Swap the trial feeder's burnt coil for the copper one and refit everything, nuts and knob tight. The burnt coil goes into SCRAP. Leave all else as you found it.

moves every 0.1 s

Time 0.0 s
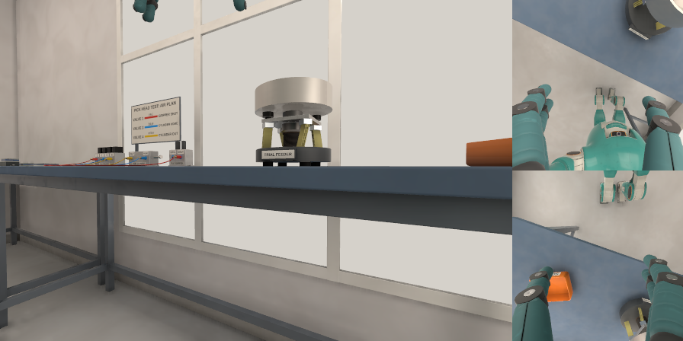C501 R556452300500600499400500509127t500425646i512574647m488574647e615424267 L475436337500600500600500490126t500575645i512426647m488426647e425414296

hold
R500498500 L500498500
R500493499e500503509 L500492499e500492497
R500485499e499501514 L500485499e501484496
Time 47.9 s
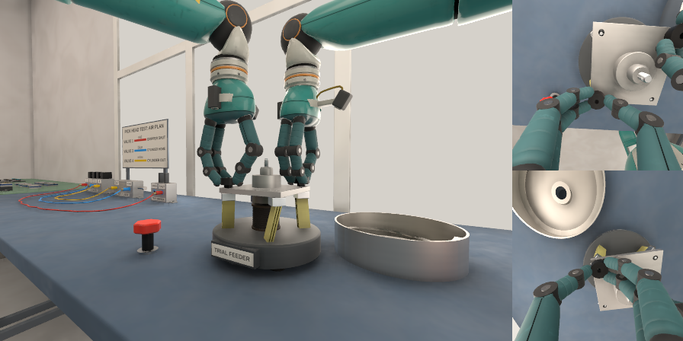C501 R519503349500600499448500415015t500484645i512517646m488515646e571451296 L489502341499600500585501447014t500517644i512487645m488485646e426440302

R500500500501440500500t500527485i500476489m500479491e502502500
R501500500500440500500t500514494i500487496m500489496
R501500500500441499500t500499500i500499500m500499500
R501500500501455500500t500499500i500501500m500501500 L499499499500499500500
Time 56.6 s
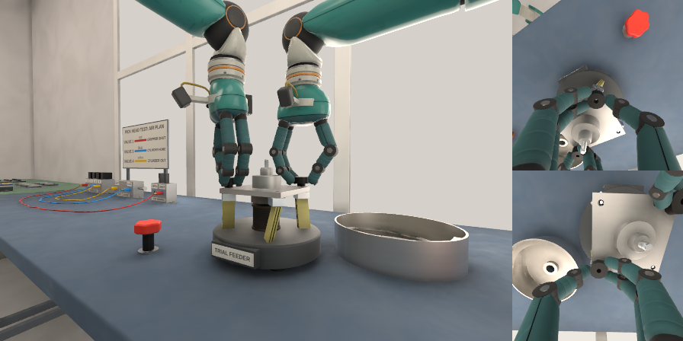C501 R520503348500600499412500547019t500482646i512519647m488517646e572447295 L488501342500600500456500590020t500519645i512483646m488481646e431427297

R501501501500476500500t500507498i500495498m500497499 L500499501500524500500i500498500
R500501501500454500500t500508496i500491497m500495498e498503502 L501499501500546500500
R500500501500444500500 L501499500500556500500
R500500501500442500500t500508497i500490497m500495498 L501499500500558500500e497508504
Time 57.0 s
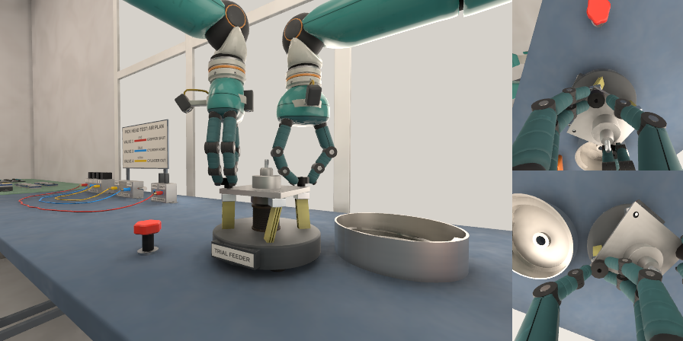C501 R520503348500600499401500483017t500484645i512518646m488516646e572449295 L488501342500600500521500598023t500521645i512481646m488481646e429430298

R500500501500441499500 L501500500500559500500i500499500m500499500
R500500501500441499500e499503500 L501500499500559500500
R500500501500442500500 L501500499501558500500
R500500500500442500500t500509497i500490497m500494498 L501500499501558500500t500501500i500499500m500499500
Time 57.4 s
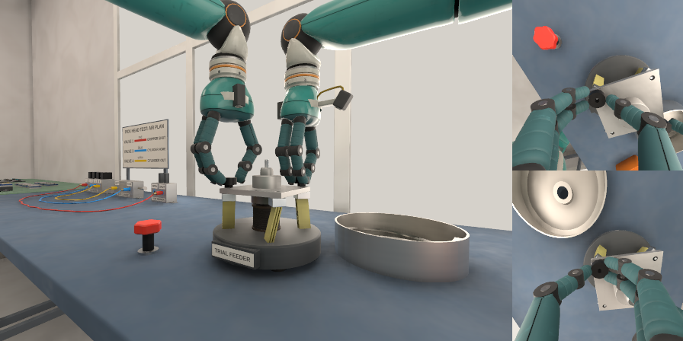C501 R519503349500600500449500414016t500484645i512518646m488516646e572451296 L489501342500600500588500548024t500521645i512480646m488480646e428434300

R500500500500441500500t500507498i500491498m500495499e501503500 L501501499500558500500
R500500500500441500500t500506498i500493498m500496499 L500500499500558501500t500497501i500503501m500504500
R500500500501442500500t500502499i500498499m500499499 L500501499501558500500e497506502
R501500500501446500500t500499500i500501500m500501500 L500502499500555500500
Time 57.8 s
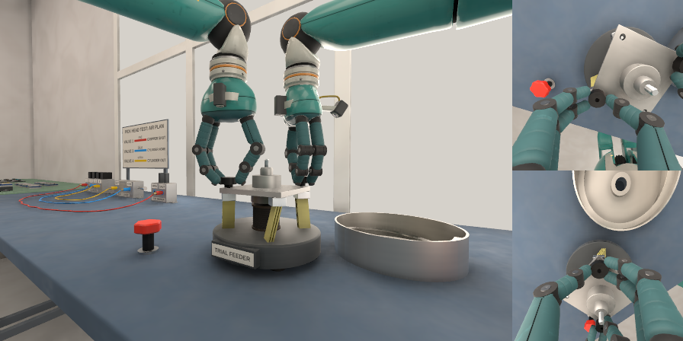C501 R519503349500600500532500405017t500483645i512518647m488516646e572452297 L489501341500600500594500465020t500519646i512482647m488483646e426438302

R501500501500467499500t500498500i500503500m500502500 L500502500500533500500t500499500i500501500m500501500
R501499501500494499500t500497500i500504500m500504500 L500501501500505500500t500495498i500503499m500502499
R501499501500524500500m500503500e500494498 L500501501500476500500t500491496i500506497m500506498
R502498500500547500500i500501500 L500500501500454500500t500487495i500509497m500508497
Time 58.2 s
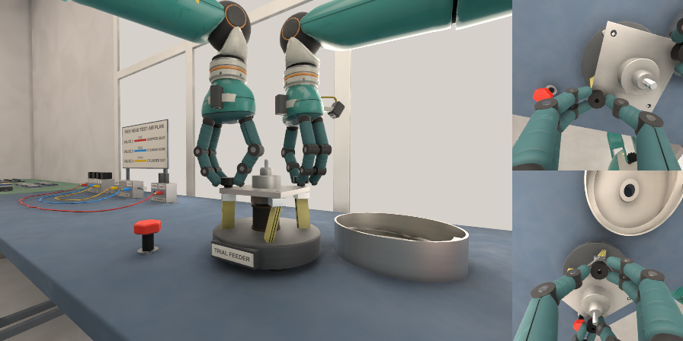C501 R519503349501600500535500406023t500481645i512521647m488519646e572452297 L489502341500600500592500462018t500518645i512484646m488484646e426439302

R501498500500557500500 L500500501500443500500t500490496i500506498m500507498
R500500500500558500500 L500500501500442500500t500491497
R500500500500558500500e500495499 L499499501500442500500t500492497m500506498e504488495
R501500500500558500500 L499500502500442500500
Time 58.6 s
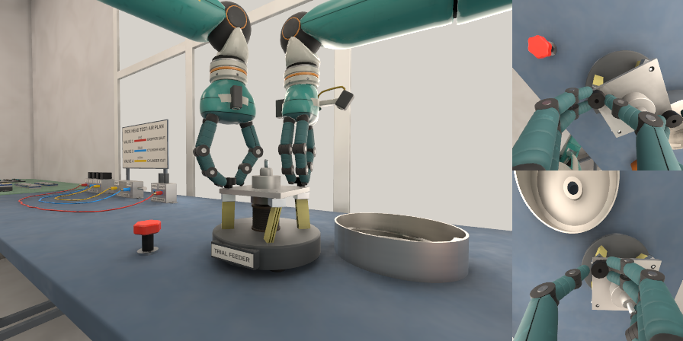C501 R519502349501600500444500417024t500480645i512521647m488520646e571451296 L488502342500600500585500553016t500518645i512485646m488484646e427435300

R501500499500559500500t500499500e501494498 L499500501500441500500t500491497
R500500500500559501500t500498500 L499499501500441500500t500490497i500506498m500507498
R500500500500559500500 L498500501500441500500t500489496i500507497m500508497
R500500499500558500500t500504500i500496500m500497501e500494498 L498500501500441500500t500491497i500506498m500507498e505489495
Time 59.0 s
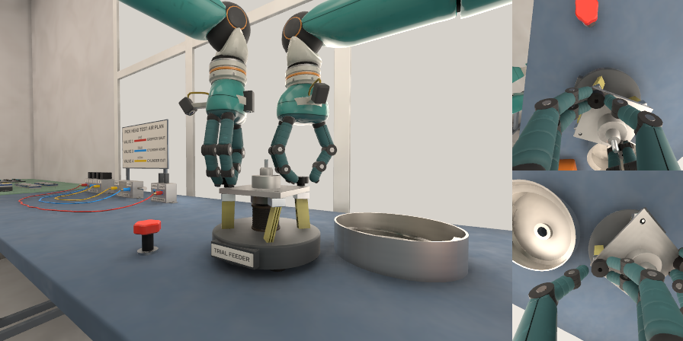C501 R520502348501600499401500489026t500478645i512521647m488520646e571449296 L488502342500600500515500599016t500517645i512485646m488484646e429431299

R500501499500558500500i500495500 L498500500500442500500t500498499i500502499m500502499
R500502499500555500500i500495500m500496500 L498500500500446500500t500501500i500499500m500499500
R499503500500533500500t500501500i500499500m500499500 L498499500500467500500t500503500i500498500m500498500
R500501501500505500500t500503499i500497499m500497499e500498500 L499499501500494500500t500504500i500497500m500498500
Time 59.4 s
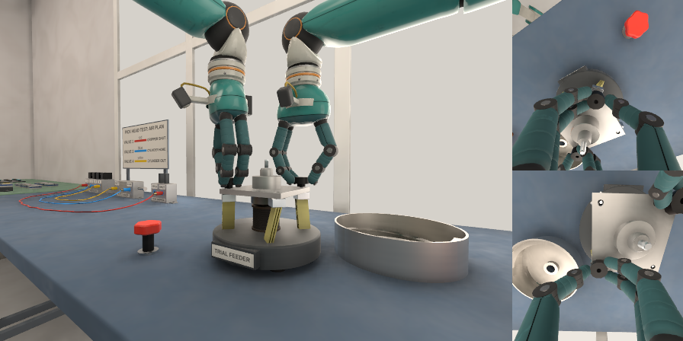C501 R520503348500600499412500547019t500482645i512517647m488517647e572448295 L488501342500600500456500590020t500519645i512483646m488481647e431428297

R501501501500476500500t500508497i500494498m500494498 L501499501500524500500t500503500
R501501501500454500500t500512495i500491497m500491497 L501498500500547500500e497506503
R500501501500443500500t500507497i500494498m500496498e500504501 L501499500500557500500m500500499
R500500501500441500500 L501499500500558500500
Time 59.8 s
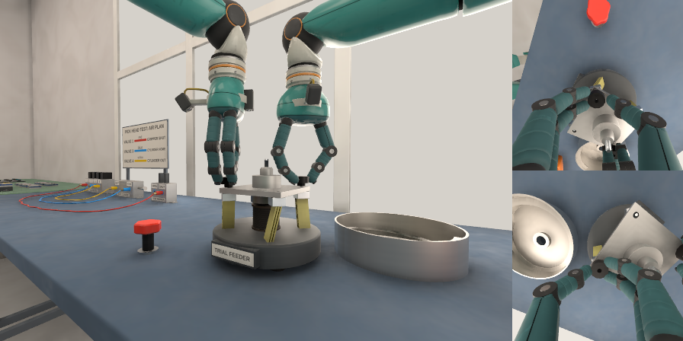C501 R520503348500600499402500482016t500484645i512517647m488516646e572448296 L488501342500600500521500598023t500521645i512481646m488481646e430430298

R500500501500442500500t500507497i500493497m500495498 L501500500500558500500i500499500m500499500
R500500501500442499500t500506498i500494498m500496499e500504500 L501501499500559500500i500498500
R500500501501441499500 L501501499500559500500
R500500501500441500500 L500500499500558500500t500501500m500499500
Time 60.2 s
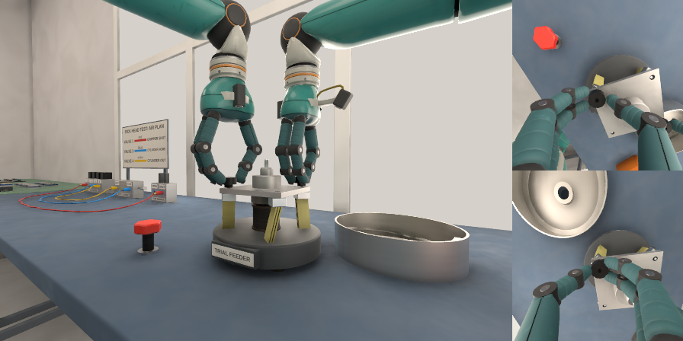C501 R519503349501600500449500414017t500484645i512518646m488516646e572451296 L488501342500600500588500548024t500521645i512480646m488480646e427435300

R500500500500441500500t500507497i500492497m500494498e500503501 L500500499500558500500e497506502
R500500500500441500500t500506498i500494498m500495498 L501500499500559500500t500496500i500503500m500503500
R500500500500442500500t500502499i500498499m500498499 L501501499501558500500
R500500500500446500500t500499500i500501500m500501500e501502500 L500502500501554500500
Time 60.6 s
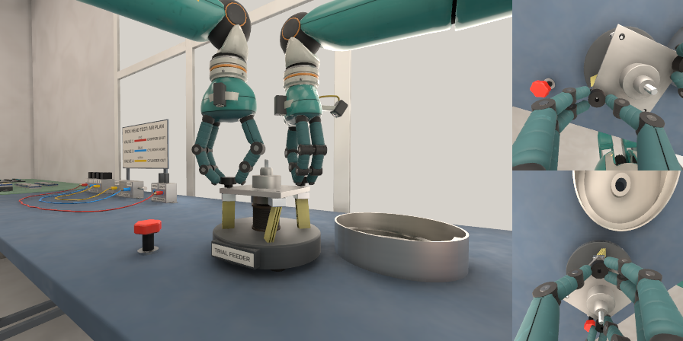C501 R519503349500600500532500405017t500483645i512518646m488516646e571453297 L489501341500600500594500465020t500519645i512482646m488482646e426438302

R501500501501466500500t500498500i500503500m500503500 L499502500500534500500t500501500i500504500m500504500
R501500501501487500500t500497500i500503500m500503500 L499501499500513500500t500499500i500499501m500499501
Lt500494498i500502499m500502499
Rm500502500 Lt500489496i500505498m500506498
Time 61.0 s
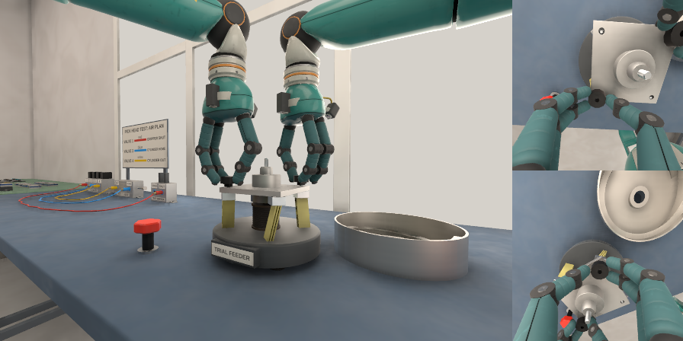C501 R519502349500600501551501414023t500480645i512520646m488520646e572452297 L488501341500600500585500447019t500519645i512483646m488483646e425440302

R501500500500504500500 L500500500499496500500m500506498
R501499500500524500500 L501500501499476500500t500493498i500503499m500504499
R501498500500546500500 L502500501500454500500t500492498i500504499m500504499e506491498
R500498500500557500500 L501500501500443500500
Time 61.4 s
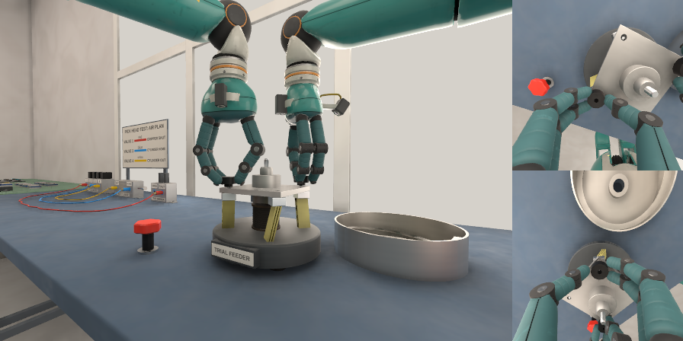C501 R519502349501600501508501400024t500480645i512521646m488521646e572452296 L489501341500600500599500489016t500517645i512483646m488484646e426439302

R500499500500559500500t500499500e499494498 L501500501500441500500t500492497i500505498m500505498
R501501500499559500500t500498500 L500501502500441500500t500491497i500507498m500507498
R501499500500559500500 L500500502500441500500
R501501499500559500500e500495499 L499500501499440500500t500490497i500508498m500508498e505489495
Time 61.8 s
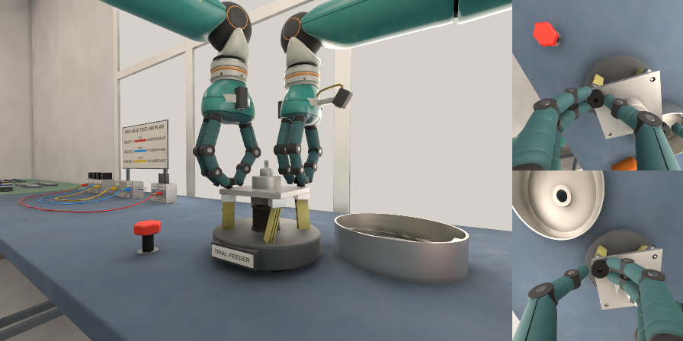C501 R520502349501600500437501423025t500479645i512521646m488521646e571451296 L489502342500600500580500561016t500516645i512483646m488484646e428435300

R500500499500559501500t500499501 L499501501500441500500t500489495i500509497m500508497
R500499499500560501500m500500501 L499501500500441500500m500509497
R500499500500559500500t500503501i500497501m500497501e500494498 L499501500500441500500t500491497i500507498m500507498
R500502499500559500500t500505500i500496500m500496500 L499501500499441500500t500497499i500502499m500502499
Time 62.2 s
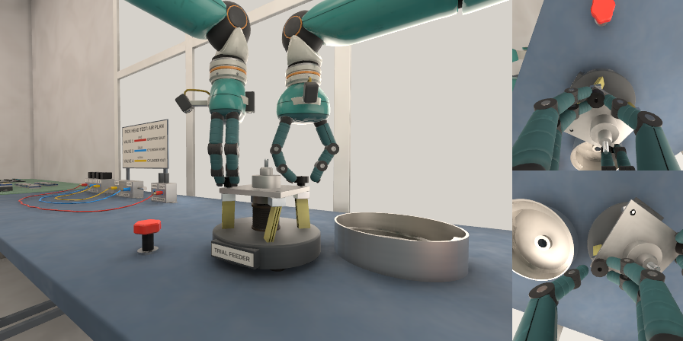C501 R520502348500600500400501509024t500479646i512520647m488520647e572448295 L488502342500600500494500600016t500517645i512484646m488485646e430430298

R499502499500555500500t500505500i500496500m500495500 L499501500500445500500t500501500i500499500m500499500
R500502499500533501500t500501500i500499500m500499500 L499500500500467500500t500502500i500497500m500497500
R500501501500506500500t500503498i500497499m500497499e500498500 L500500500500494500500t500503500i500496500m500496500
R501501501500476500500t500507497i500494498m500495498 L501499500500524500500e499502501
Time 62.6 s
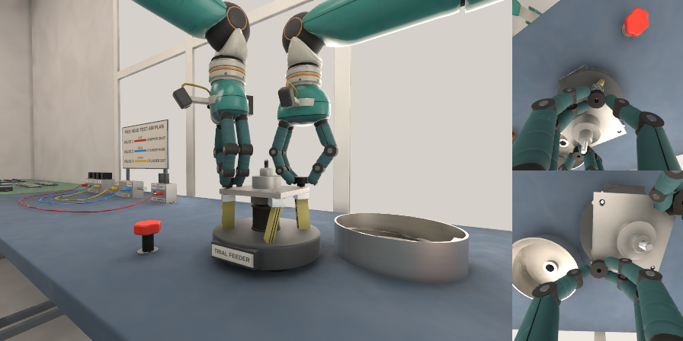C501 R520503348500600499409500541019t500482645i512518646m488517646e572448295 L488502342500600500462500592021t500520645i512481646m488481646e431428297

R501500501500454500500 L501498500500546500500t500502500
R501500501500444500500t500507497i500494498e500503501 L501499500500556500500i500500501
R500500502500441499500t500506498m500495499 L501500500500559500500i500501500
R500500501500441499500t500507498i500492498m500494498 L501500500500559500500t500501500i500500501m500499500
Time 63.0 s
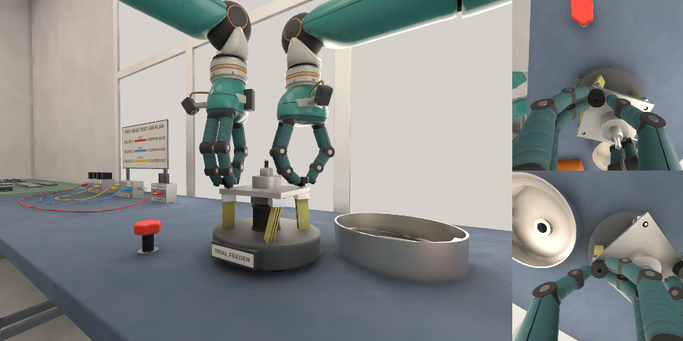C501 R520503349501600500408500462017t500484644i512518646m488516646e572449296 L489501342500600499542500591024t500521645i512480646m488480646e429432299

R500500501500441500500 L501500500500558500500e497509504
R500500501500442500500 L501500499500558500500t500501500i500499500
R500500501500442500500e500502500 L500500499501559500500
R500500501500441500500t500508497i500492497m500493498 L500500499501559500500
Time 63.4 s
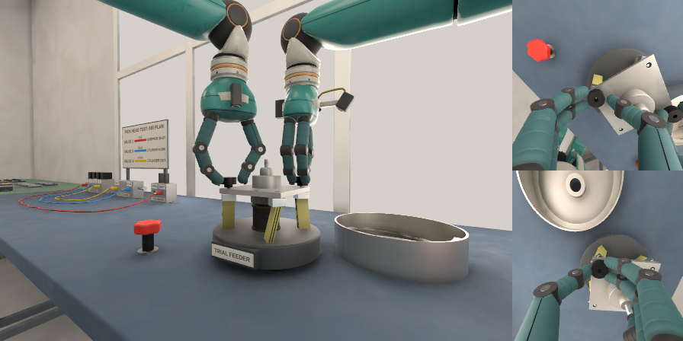C501 R519503349500600500469500405016t500484645i512517646m488516646e571451296 L489501342500600500596500528026t500522645i512479646m488479646e427436301

R500500500501441499500t500506498i500493498m500495498 L500500499500558500500t500496500i500504500m500503500
R501500500501442500500t500502499i500498499m500498499e502503499 L500501500500558500500t500495500m500504500e498507502
R501500500500446500500t500499500i500501500m500501500 L500503500500554500500i500504500
R501500501500467500500t500498500i500503500m500502500 L500502499500533500500t500496500i500504500m500504500
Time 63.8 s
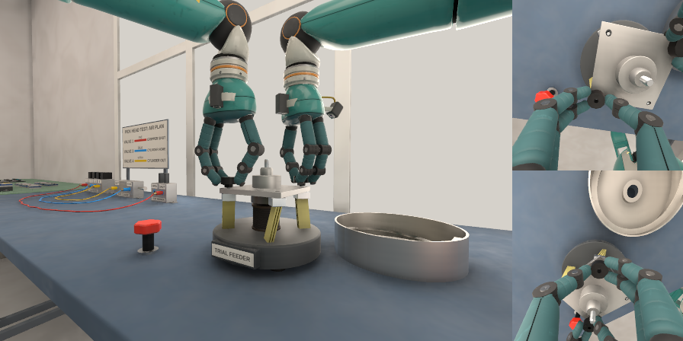C501 R519502349500600500546500411018t500483645i512518646m488517646e572453297 L489501341500600500587500451019t500518646i512482646m488482646e426439302

R501499501500494500500t500497500i500504500m500504500 L500501500500506500500t500498499i500501500m500501500
R502499501500524500500m500503500 L501500501500476500500t500494498i500504499m500503499
R502498501500547500500i500501500e499494499 L501501501500453500500t500491496i500506498m500506498
R501499500500557500500 L500500501500443500500
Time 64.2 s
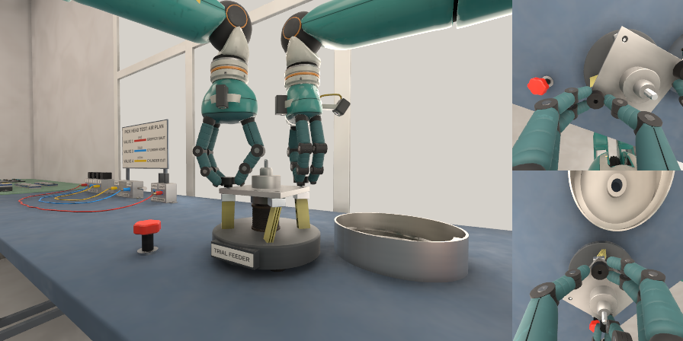C501 R519502349501600500505500400024t500480645i512521646m488521646e572452296 L489502341500600500600500492016t500516645i512484646m488482646e426439302

R500499500500559500500 L500500501500442500500t500492497i500506498m500507498e504488495
R500500499500558500500e500496499 L500500500499442500500
R501499499500558500500 L500500500500441500500i500506498
R501499499500559500500t500499500e501494498 L499500500500441500500
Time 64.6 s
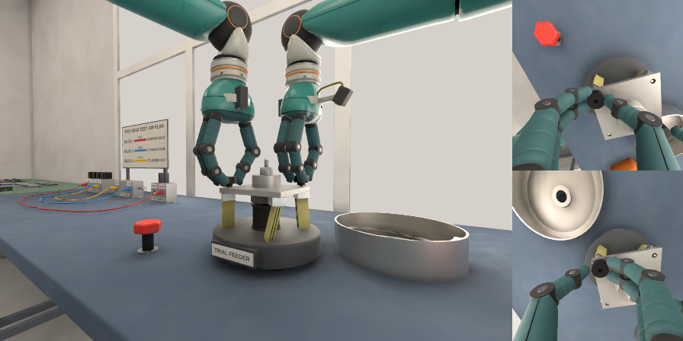C501 R520502349501600500428500431024t500480645i512521646m488521646e572450296 L489501342500600500571500570016t500516645i512484646m488483646e428434300

R500501499500559500500 L499500500500442500500
R500500500500558500500e500494498 L499500500500442500500t500491497i500506498m500507498
R500500499500558501500t500503500i500496500m500497500 L500500500500442500500t500493497i500505498m500505498
R500500499500559501500t500504500m500496500 L500500499500441499500t500498499i500502499m500502499e504488494
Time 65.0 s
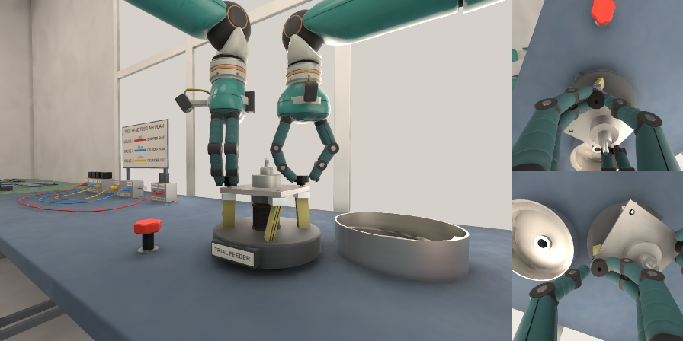C501 R520502348500600500401500510023t500480645i512520646m488519646e572448295 L488501342500600500494500600016t500517645i512484646m488483646e430430298

R500502499500554500500i500496500m500496500 L500500499500446499500t500501500i500499500m500499500
R500502500500532500500t500503500i500501500m500496500 L500499500500467500500t500502500i500497500m500497500
R500502500500506500500t500503499i500497499m500498499 L500499500500494500500t500503500i500496500m500496500
R501501501500476500500t500507497i500494498m500496498e499500501 L501498500500524500500
